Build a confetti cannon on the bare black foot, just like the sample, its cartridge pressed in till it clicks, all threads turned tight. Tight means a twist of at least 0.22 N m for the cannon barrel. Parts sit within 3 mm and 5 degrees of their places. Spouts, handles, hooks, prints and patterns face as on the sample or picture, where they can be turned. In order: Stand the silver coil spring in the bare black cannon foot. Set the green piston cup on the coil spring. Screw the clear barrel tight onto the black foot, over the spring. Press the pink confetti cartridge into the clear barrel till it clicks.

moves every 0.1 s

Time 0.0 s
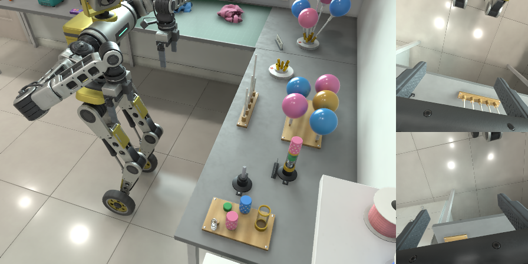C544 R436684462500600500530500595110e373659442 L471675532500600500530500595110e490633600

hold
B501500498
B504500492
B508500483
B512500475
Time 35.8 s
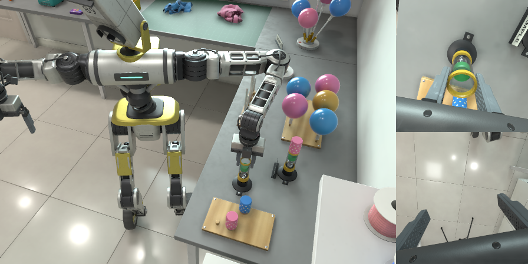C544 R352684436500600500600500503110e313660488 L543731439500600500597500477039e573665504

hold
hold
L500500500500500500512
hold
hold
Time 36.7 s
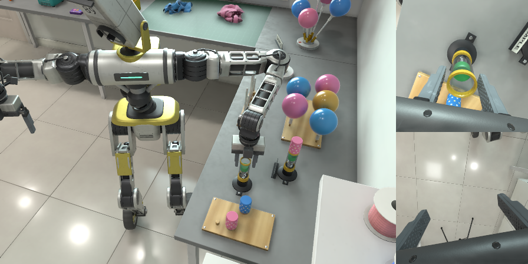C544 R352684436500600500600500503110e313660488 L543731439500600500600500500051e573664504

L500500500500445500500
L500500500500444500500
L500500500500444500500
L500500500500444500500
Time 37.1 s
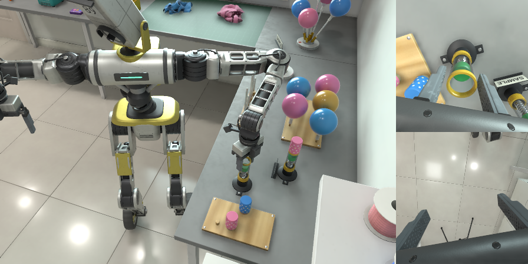C544 R352684436500600500600500503110e313660488 L543731439500600500569500572051e573664504

L500500500500444500500
L500500500500444500500e499502501
L500500500500444500500
L500500500500444500500
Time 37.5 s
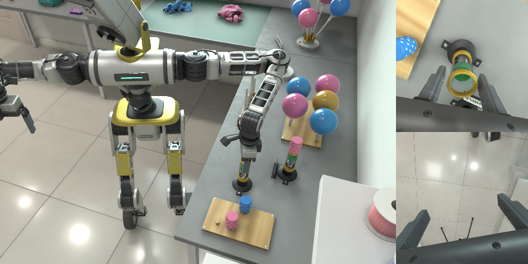C544 R352684436500600500600500503110e313661488 L543731439500600500504500600051e573664504

L500500500500444500500
L500500500500444500500
L500500500500444500500
Re500499500 L500500500500444500500e500503501
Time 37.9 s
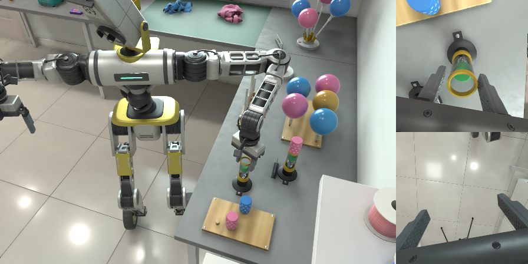C544 R352684436500600500600500503110e313661488 L543731439500600500423500563051e573664504

L500500500500444500500
L500500500500444500500
L500501501500444500500
L500500500500444499500
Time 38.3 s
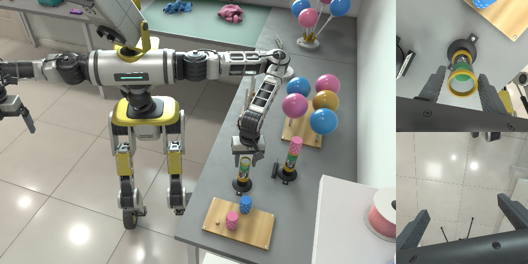C544 R352684436500600500600500503110e313660488 L543732439499600500401499487051e573664505

L500500500500444500500
L499500500500444500500
L500500500500443500500
Re500499500 L500500500500444500500e500503499
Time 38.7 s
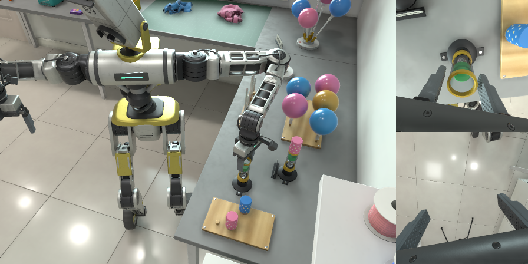C544 R352684436500600500600500503110e313660488 L543731439500600500443500418051e573664504

L500500500500444500500
L500500499500444500500
L500500500501444500500
L500500500500444500500
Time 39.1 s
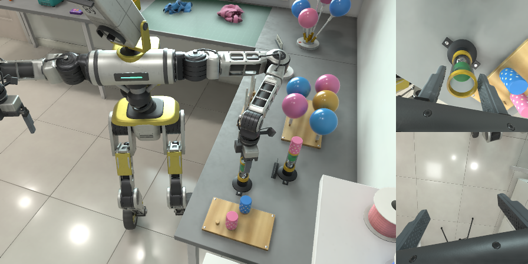C544 R352684436500600500600500503110e313660488 L543731439500600500521500402051e573664504

L500500500500444500500
L500500500500456500500
L500500500500478500500
hold
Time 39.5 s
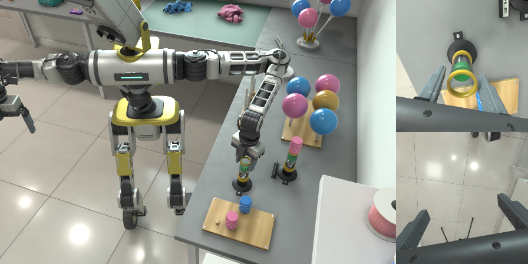C544 R352684436500600500600500503110e313660488 L543732439500600500573500431051e573664504

hold
L500500500500500500483
hold
hold
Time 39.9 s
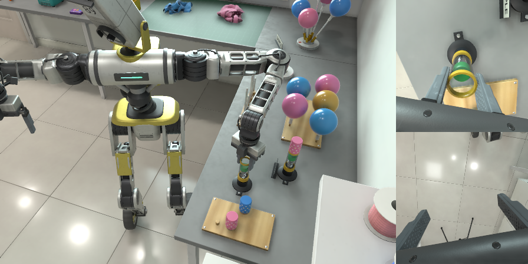C544 R352684436500600500600500503110e313660488 L543731439500600500573500432040e573664504

hold
L500500500500513500500
L500500500500534500493e499502500
L500500500500550500504
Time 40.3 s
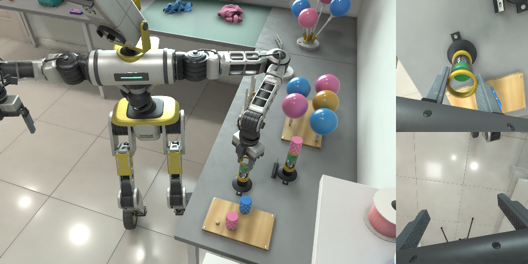C544 R352684436500600500600500503110e313660488 L543732439500600500563500423040e573664504

L500500500500555500500
L500500500500556500500
L500500500500556500500
L500500500500556500500
